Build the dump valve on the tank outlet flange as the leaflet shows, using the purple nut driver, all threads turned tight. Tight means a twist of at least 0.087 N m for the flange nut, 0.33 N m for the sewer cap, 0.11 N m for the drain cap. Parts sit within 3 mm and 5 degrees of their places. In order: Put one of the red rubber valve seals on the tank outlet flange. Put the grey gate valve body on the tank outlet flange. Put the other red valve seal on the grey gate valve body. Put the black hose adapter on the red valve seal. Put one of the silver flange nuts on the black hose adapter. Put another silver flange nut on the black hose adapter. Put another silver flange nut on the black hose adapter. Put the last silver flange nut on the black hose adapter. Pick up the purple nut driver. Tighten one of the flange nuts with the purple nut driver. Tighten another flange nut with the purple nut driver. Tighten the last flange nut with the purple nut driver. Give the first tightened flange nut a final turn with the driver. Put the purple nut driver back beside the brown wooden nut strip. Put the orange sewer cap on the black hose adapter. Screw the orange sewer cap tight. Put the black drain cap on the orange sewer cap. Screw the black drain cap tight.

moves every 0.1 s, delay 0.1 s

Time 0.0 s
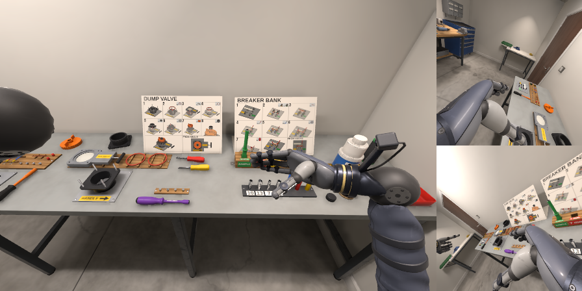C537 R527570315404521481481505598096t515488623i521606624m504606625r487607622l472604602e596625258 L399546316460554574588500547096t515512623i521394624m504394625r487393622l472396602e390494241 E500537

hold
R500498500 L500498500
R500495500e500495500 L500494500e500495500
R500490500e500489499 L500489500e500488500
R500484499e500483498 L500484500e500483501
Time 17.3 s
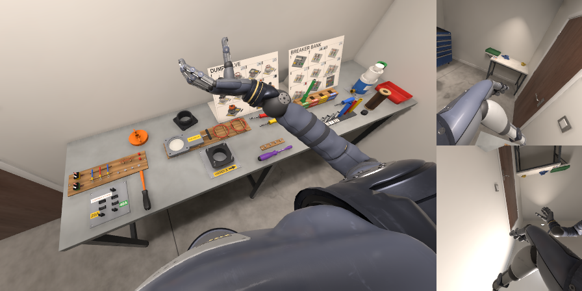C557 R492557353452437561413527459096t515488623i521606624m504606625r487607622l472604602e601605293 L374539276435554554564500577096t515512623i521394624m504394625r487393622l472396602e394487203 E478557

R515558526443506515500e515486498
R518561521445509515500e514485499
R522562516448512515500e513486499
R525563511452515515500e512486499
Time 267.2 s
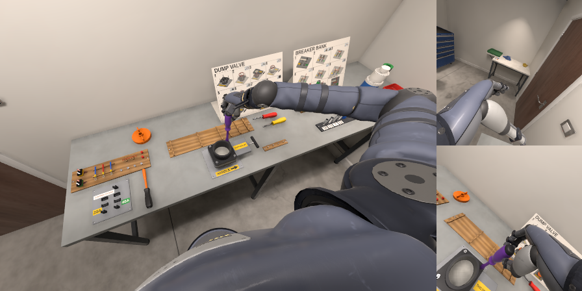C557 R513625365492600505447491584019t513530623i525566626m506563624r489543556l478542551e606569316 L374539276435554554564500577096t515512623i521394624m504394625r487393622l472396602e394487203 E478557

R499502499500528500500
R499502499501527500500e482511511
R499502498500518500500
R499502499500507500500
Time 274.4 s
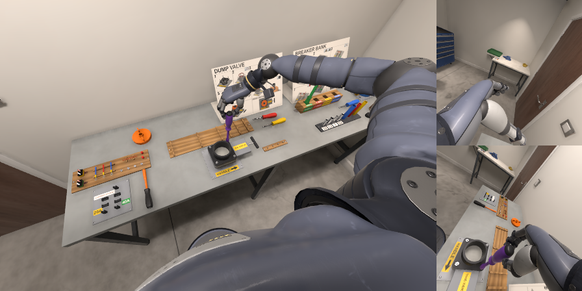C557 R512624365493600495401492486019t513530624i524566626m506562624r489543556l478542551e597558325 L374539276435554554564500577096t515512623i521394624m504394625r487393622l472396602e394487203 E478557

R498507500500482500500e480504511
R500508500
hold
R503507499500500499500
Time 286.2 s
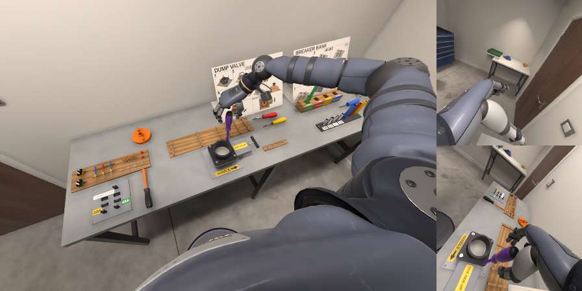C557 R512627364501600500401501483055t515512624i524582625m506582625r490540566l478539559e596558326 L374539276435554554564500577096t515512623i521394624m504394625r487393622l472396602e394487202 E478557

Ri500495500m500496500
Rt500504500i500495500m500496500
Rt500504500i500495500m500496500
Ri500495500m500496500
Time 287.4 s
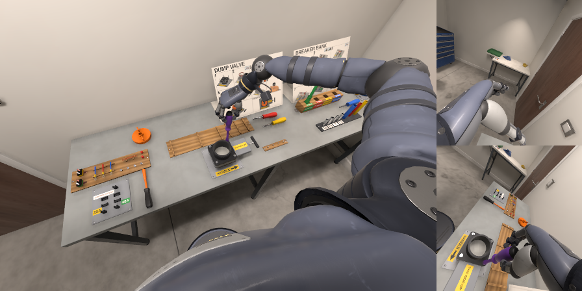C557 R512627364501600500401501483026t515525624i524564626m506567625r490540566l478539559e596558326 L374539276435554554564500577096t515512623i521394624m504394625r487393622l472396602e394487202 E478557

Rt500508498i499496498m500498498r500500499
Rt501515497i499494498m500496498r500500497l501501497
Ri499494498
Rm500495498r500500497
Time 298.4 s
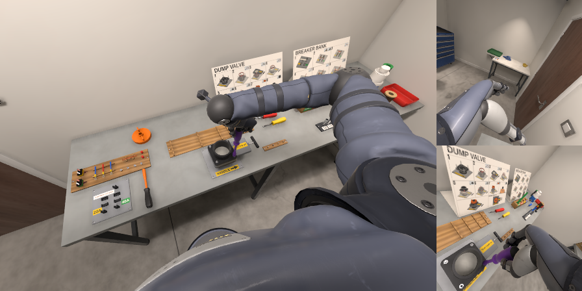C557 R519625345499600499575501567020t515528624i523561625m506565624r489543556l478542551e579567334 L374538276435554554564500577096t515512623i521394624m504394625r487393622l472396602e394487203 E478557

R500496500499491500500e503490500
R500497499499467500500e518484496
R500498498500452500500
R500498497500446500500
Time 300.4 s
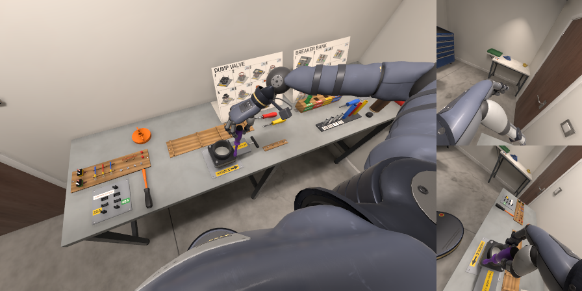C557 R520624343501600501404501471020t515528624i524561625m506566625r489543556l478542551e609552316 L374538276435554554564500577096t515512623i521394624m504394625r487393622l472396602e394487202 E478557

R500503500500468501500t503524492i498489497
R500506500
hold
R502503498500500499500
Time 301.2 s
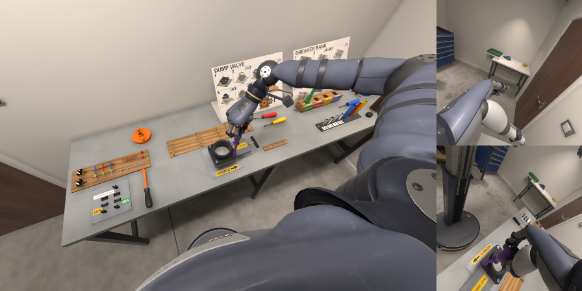C557 R520625343500600501421501438020t515528624i524560625m505565625r489543556l478542551e602554322 L374539276435554554564500577096t515512623i521394624m504394625r487393622l472396602e394487203 E478557

R500504499500541499500
R501504498500546500500
R501504498500541500500t503524492
R500504499500538500500
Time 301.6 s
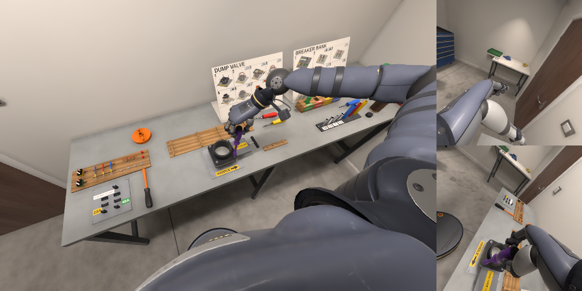C557 R520625343501600501401501487020t515528624i524560625m505565625r489543556l478542551e609553316 L374539276435554554564500577096t515512623i521394624m504394625r487393622l472396602e394487203 E478557

R499504501500535500500e508496491
R499504501500533500500e506500492
R499504500500533500500t503525491i497489496m500486494
R500504499500534500500
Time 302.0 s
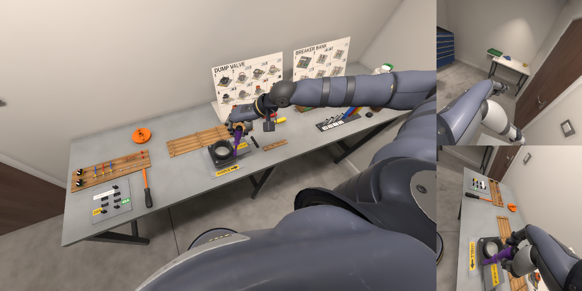C557 R520625343502600500407502536020t515528624i524560625m505565625r489543556l478542551e614552311 L374539276435554554564500577096t515512623i521394624m504394625r487393622l472396602e395487202 E478557

R500504499500536501500
R499504500500537501500
R499504501500541500500t503526491
R499503502500547500500t503527490i498488496e474510525
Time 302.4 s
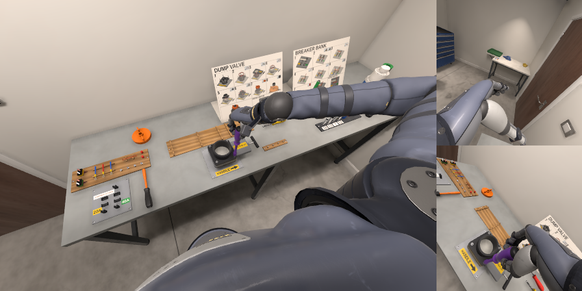C557 R519625344501600500437501578020t515528624i524560625m505565624r489543556l478542551e612555313 L374538276435554554564500577096t515512623i521394624m504394625r487393622l472396602e394487203 E478557

R499503502500552500500
R499503502500554500500
R499503502500555500500
R500503502500555500500e450519526
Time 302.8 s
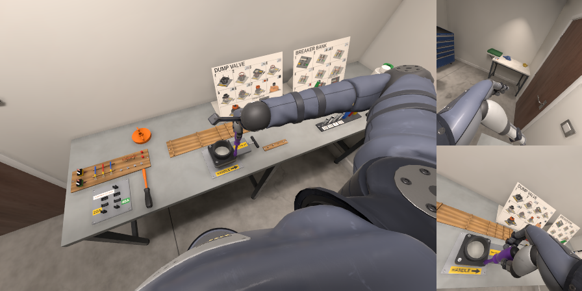C557 R519625344500600498507502600020t515528624i524561625m505565624r489543556l478542551e599560324 L374538276435554554564500577096t515512623i521394624m504394625r487393622l472396602e394487203 E478557

R500504501500555499500e451508524
R501504501500555499500t503525491e454496521
R501501501500543499500e468497513
R500497501500521499500
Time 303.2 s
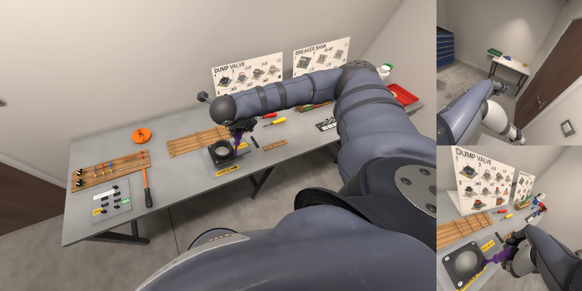C557 R519625345499600499576501565020t515528624i524560625m505565624r489543556l478542551e580564334 L374539276435554554564500577096t515512623i521394624m504394625r487393622l472396602e394487203 E478557

R500496500500493500500
R500497500501467500500
R501498498501452501500e532483489
R500499497500447501500
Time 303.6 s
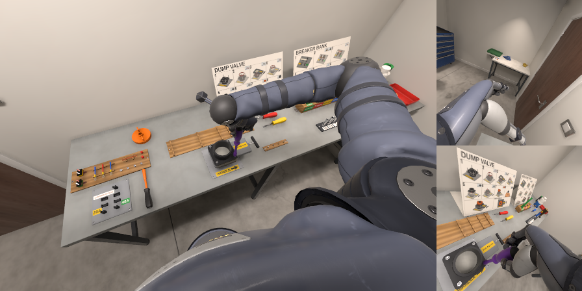C557 R519624344500600499560501580020t515528624i524561625m505565625r489543556l478542551e580562334 L374539276435554554564500577096t515512623i521394624m504394625r487393622l472396602e394487202 E478557

R499499497500445500500t502524492i498489496
R500499498500445500500e548485471
R500499498500446501500
R500499498500447502500
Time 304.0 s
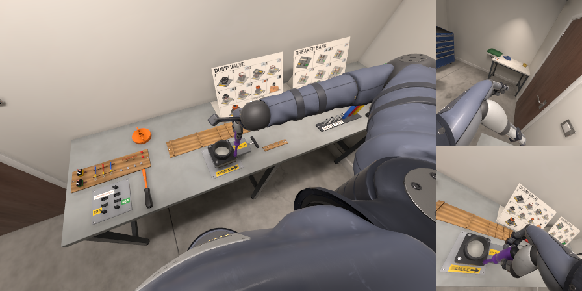C557 R519625344502600498485502599020t515528624i524561625m505565625r489543556l478542551e598555325 L374539276435554554564500577096t515512623i521394624m504394625r487393622l472396602e394487202 E478557

R501499498500451502500
R502499498500457501500
R501499499500462501500
R500499500500464501500
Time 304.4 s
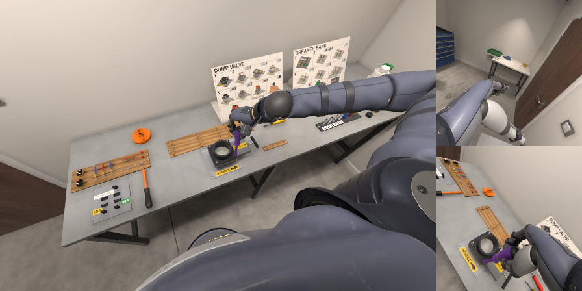C557 R519625343503600499430502572020t515528624i524560625m505565624r489543556l478542551e611552313 L374539276435554554564500577096t515512623i521394624m504394625r487393622l472396602e394487203 E478557

R500499501500466501500e502491498 Le501500500
R501499501500468501500
R501499500500468501500
R501499499500466500500
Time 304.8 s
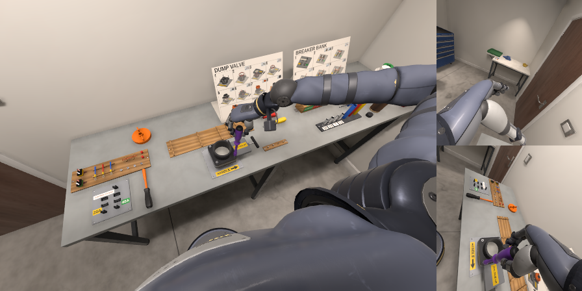C557 R520624343502600500403502524020t515528624i524560625m505565624r489543556l478542551e613549311 L374539276435554554564500577096t515512623i521394624m504394625r487393622l472396602e395487202 E478557

R501499500500465500500e491508510 Le500500500
R501499500500463501500
R501500500499456501500
R501500501500453500500m501487495
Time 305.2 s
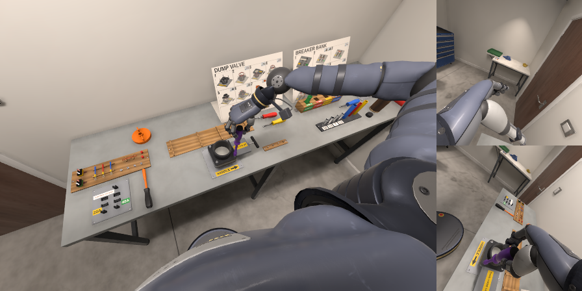C557 R521624343501600501404501471020t515528624i524560625m505565624r489543556l478542551e609551316 L374538276435554554564500577096t515512623i521394624m504394625r487393622l472396602e394487202 E478557

R500503500500468500500
R499506500
R500505499500498500500
hold
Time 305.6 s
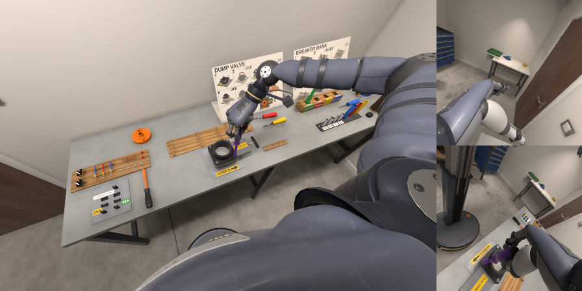C557 R520625343500600501421501438020t515528624i524560625m507566625r489543556l478542551e602554322 L374539276435554554564500577096t515512623i521394624m504394625r487393622l472396602e395487202 E478557

hold
hold
R500504501500522499500t502523492
R499504500500544499500e525494479
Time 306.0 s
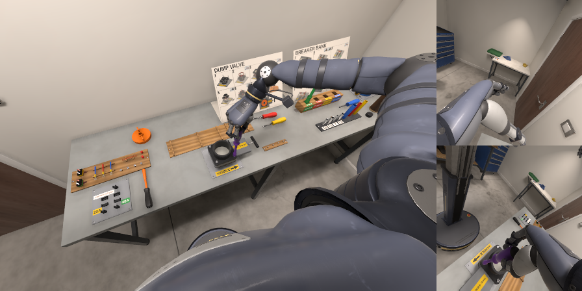C557 R520625343500600501420501440020t515528624i524560625m507566625r489543556l478542551e602554323 L374538276435554554564500577096t515512623i521394624m504394625r487393622l472396602e394487203 E478557

R501504498500547500500
R501504498500541500500t504525491
R501504499500538500500t504526491i497489496m499486494
R499504500500535500500
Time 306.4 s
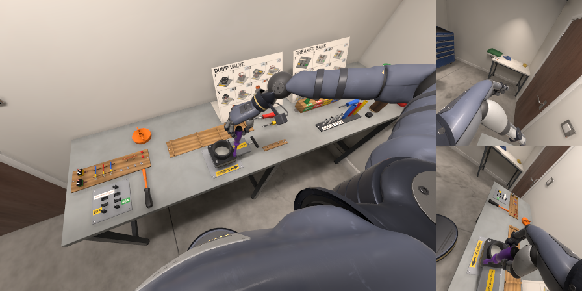C557 R520626344502600501400502500020t514528624i524560625m507566625r489543556l478542551e610552315 L374539276435554554564500577096t515512623i521394624m504394625r487393622l472396602e394487203 E478557

R498504501500533500500
R499504500500533500500t504527490
R500504500500534501500
R500504500500536501500
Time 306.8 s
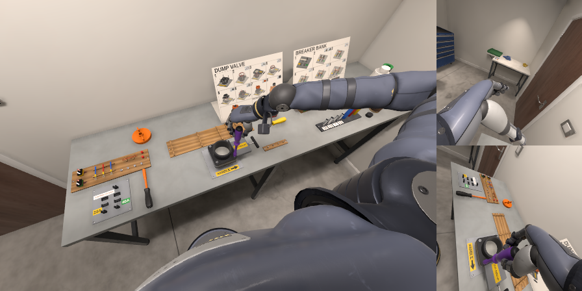C557 R520626343502600500412502547020t514528624i524560625m506565624r489543556l478542551e614552311 L374539276435554554564500577096t515512623i521394624m504394625r487393622l472396602e395487203 E478557

R500504501500537500500
R499504502500541500500
R498504502500547500500
R499504502500552500500e463512532
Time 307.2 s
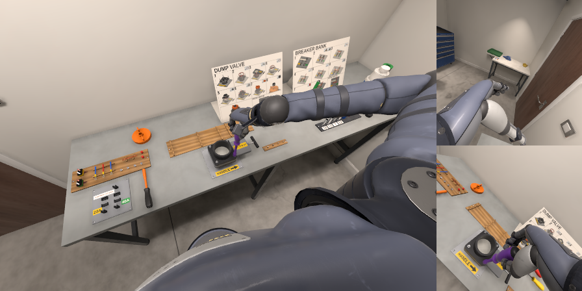C557 R519626344501600499451501587020t514528624i524560625m506565624r489543556l478542551e610556315 L374539276435554554564500577096t515512623i521394624m504394625r487393622l472396602e394487203 E478557

R499504502500554500500e456514534
R500504502500555500500e451515532
R500504501500556500500e450518527
R501504501500555499500e452514522
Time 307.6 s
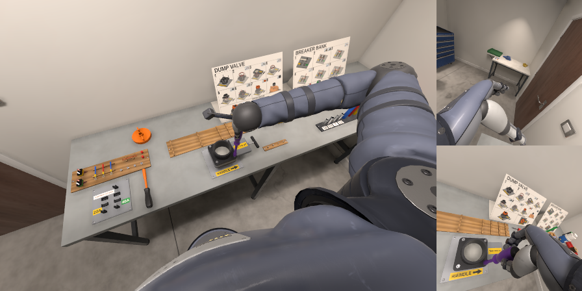C557 R519625345500600499527501596020t514528624i524560625m506566624r489543556l478542551e594561328 L374538276435554554564500577096t515512623i521394624m504394625r487393622l472396602e395487203 E478557

R501504501500555499500e457509517
R501501501500543499500e470504511
R501497500
R500495500500493500500t505527491m500485494
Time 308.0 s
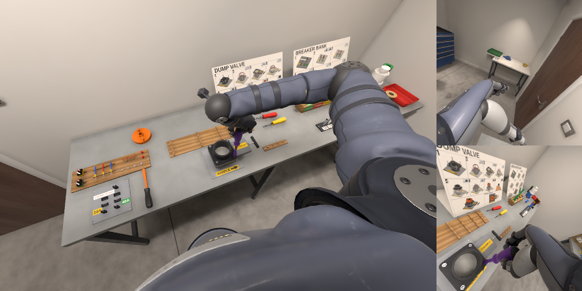C557 R519625345500600498581501558020t514528624i524560625m506566624r489543556l478542551e578564335 L374539276435554554564500577096t515512623i521394624m504394625r487393622l472396602e395487202 E478557

R500496499500467500500e519485496
R500498498501452500500e532483490
R500499497501447501500
R500499498500446501500t503526491m500486494e547485476
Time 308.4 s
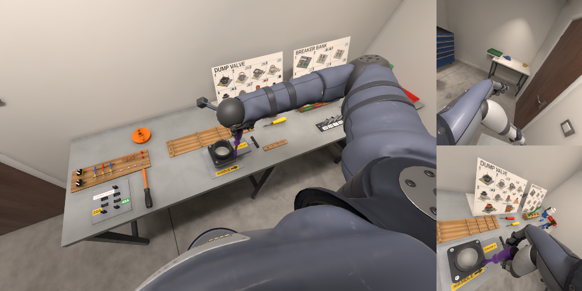C557 R519624344501600499543501590020t516528624i524561625m506565625r489543556l478542551e584560333 L374539276435554554564500577096t515512623i521394624m504394625r487393622l472396602e395487202 E478557

R500500498500445500500
R500499498500446501500
R501499498500447501500
R501499498500451501500e532489471
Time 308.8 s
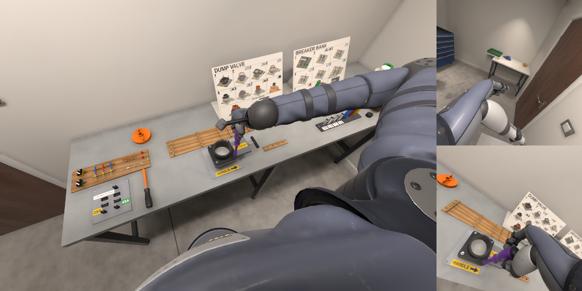C557 R519625343502600499466502594020t516528624i524561625m507565624r489543556l478542551e603555321 L374539276435554554564500577096t515512623i521394624m504394625r487393622l472396602e394487202 E478557

R501499499500457501500t503525491i498489496
R500498500500462502500
R500499500500464502500
R501499500500466501500
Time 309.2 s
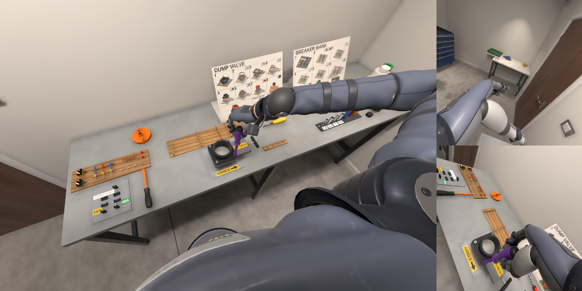C557 R519624343502600500421502562020t516528624i524561625m507565624r489543556l478542551e613551312 L374538276435554554564500577096t515512623i521394624m504394625r487393622l472396602e394487202 E478557

R501499501500468500500
R501499501500468500500
R501500500500466500500
R501499500500465501500
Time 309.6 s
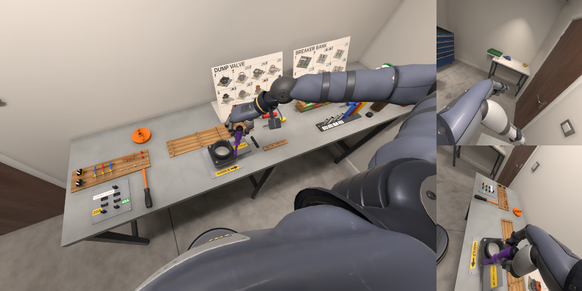C557 R520624343502600501402502518020t516528624i524561625m507565625r489543556l478542551e613550312 L374538276435554554564500577096t515512623i521394624m504394625r487393622l472396602e394487202 E478557

R500499500499463501500e487508514 Le500499500
R501499500499456500500
R501501500500453500500
R500504501500468501500
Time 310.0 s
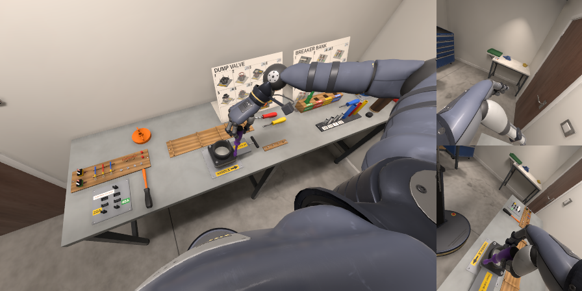C557 R521624343501600501407501462020t516528624i524561625m507565625r489543556l478542551e607552318 L374538276435554554564500577096t515512623i521394624m504394625r487393622l472396602e394487202 E478557

R499507500
R500505499
R502504498500500499500
hold
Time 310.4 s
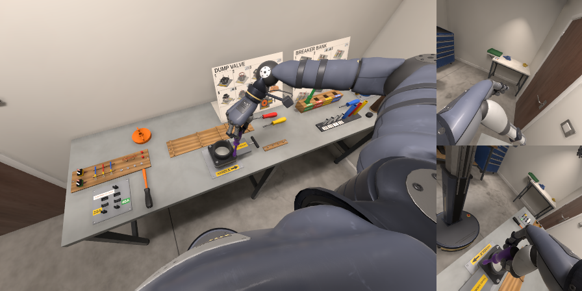C557 R520625343500600501422500438020t516528624i524561625m507565624r489543556l478542551e602554323 L374539276435554554564500577096t515512623i521394624m504394625r487393622l472396602e395487203 E478557

hold
R500504501500523499500
R499504500500544499500e525494479
R501504498500547500500e524493478
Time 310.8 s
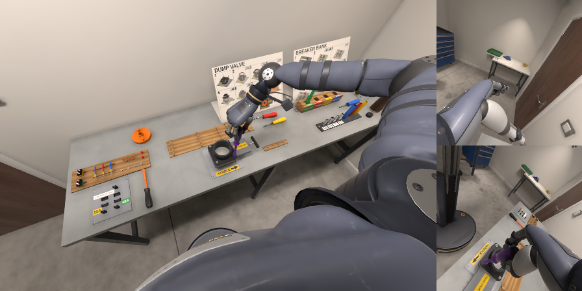C557 R520625343501600501410501456020t516528624i524560625m507565624r489543556l478542551e604554321 L374539276435554554564500577096t515512623i521394624m504394625r487393622l472396602e395487202 E478557

R502504498500541500500
R501505500500537500500
R499505501500535500500
R499505500500534500500
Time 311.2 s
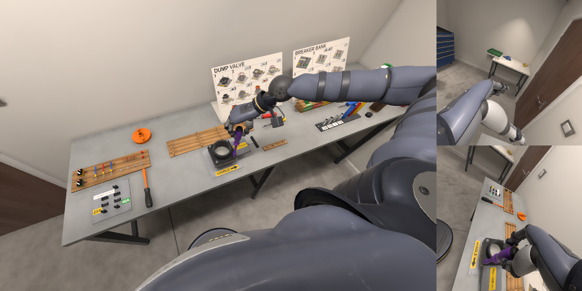C557 R520626344502600501400502507020t516528624i524560625m507565624r489543556l478542551e611552314 L374539276435554554564500577096t515512623i521394624m504394625r487393622l472396602e394487203 E478557

R499505499500533500500
R500504499500534500500
R501505500500536500500
R500505501500537501500t504526491
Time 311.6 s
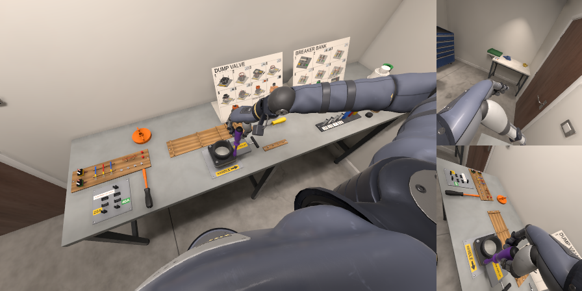C557 R520626343502600500419502558020t515528624i524560625m507565624r489543556l478542551e614553312 L374539276435554554564500577096t515512623i521394624m504394625r487393622l472396602e395487203 E478557

R499504502500541501500
R499504502500547500500
R499504502500552500500e462513532
R499504501500554500500
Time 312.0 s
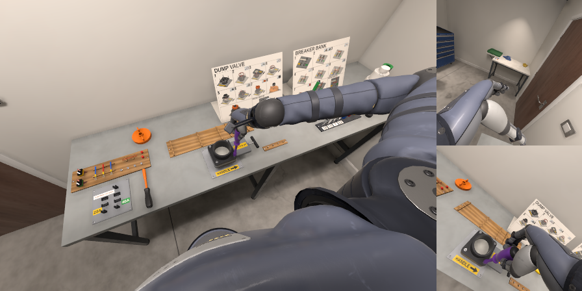C557 R519626344501600499459501591020t516528624i524560625m507565624r489543556l478542551e608557317 L374539276435554554564500577096t515512623i521394624m504394625r487393622l472396602e394487203 E478557

R499504502500555500500
R500504502500555499500
R501505501500555499500e452514522
R501504501500555499500e456507518
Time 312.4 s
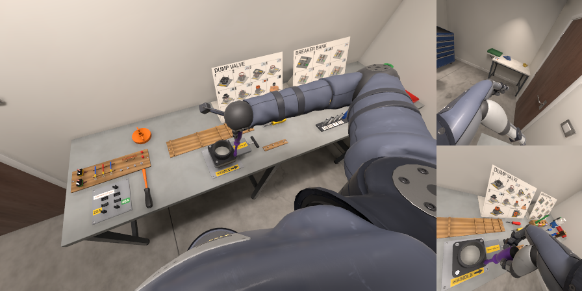C557 R519626345500600498546502589020t516528624i524560625m507565624r489543556l478542551e589564330 L374538276435554554564500577096t515512623i521394624m504394625r487393622l472396602e395487203 E478557

R501502501500543499500e469502512
R500497500
R500495500501493500500
R500496500501467501500e518485495
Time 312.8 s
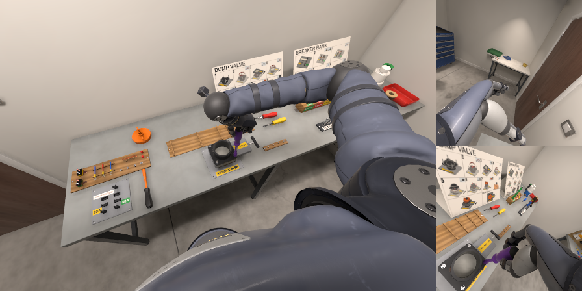C557 R519625344500600498580501559020t516528624i524560625m507565624r489543556l478542551e577565335 L374538276435554554564500577096t515512623i521394624m504394625r487393622l472396602e395487202 E478557

R501498498500452500500e532481490
R500499497500447500500
R499499497500446501500e547484477
R499499498500445501500
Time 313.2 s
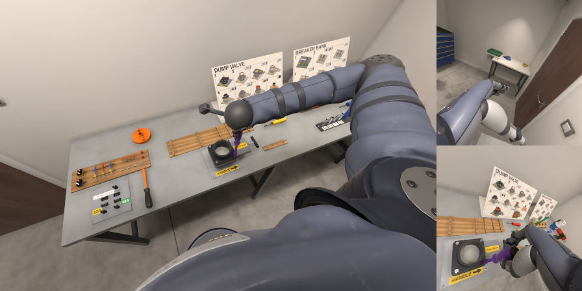C557 R519625344501600498525501597020t516528624i524560625m507565624r489543556l478542551e588559331 L374538276435554554564500577096t515512623i521394624m504394625r487393622l472396602e395487202 E478557

R500499498500446501500
R501499498500447501500
R501499498500450501500t502526491i498490497m499487495e533490470
R501499499500457502500
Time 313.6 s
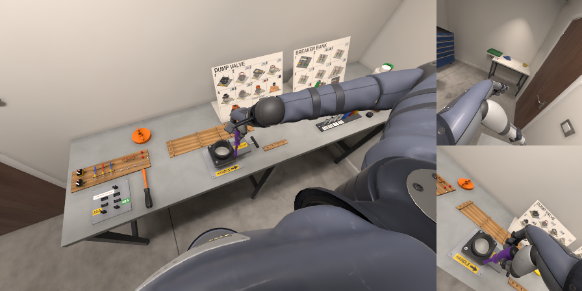C557 R519625343503600498457503590020t516528624i524560625m507565624r489543556l478542551e607554318 L374538276435554554564500577096t515512623i521394624m504394625r487393622l472396602e395487202 E478557

R501499499500462502500
R500499500500465501500
R500499501500467501500t502524492
R501499501500468501500
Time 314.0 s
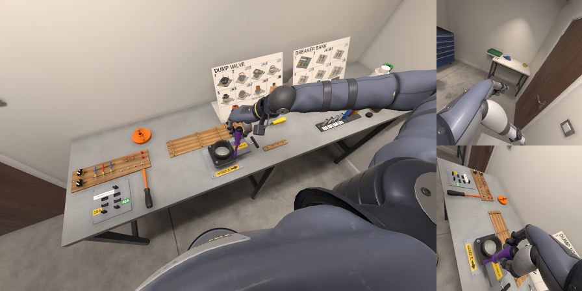C557 R520625343502600500414502551020t516528624i525561625m506566625r489543556l478542551e613551311 L374539276435554554564500577096t515512623i521394624m504394625r487393622l472396602e394487203 E478557

R502499500500467501500
R501499500500466500500t502523492i497490497m499487495
R501499500500465500500
R500499500500462501500
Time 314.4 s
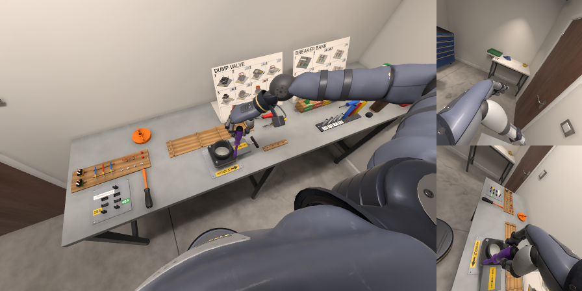C557 R520625343502600501400502499020t516528624i524561626m506566625r489543556l478542551e612550313 L374539276435554554564500577096t515512623i521394624m504394625r487393622l472396602e394487203 E478557

R501500500499456501500t501523492
R501500500499453500500
R500504500500468500500
R499507500
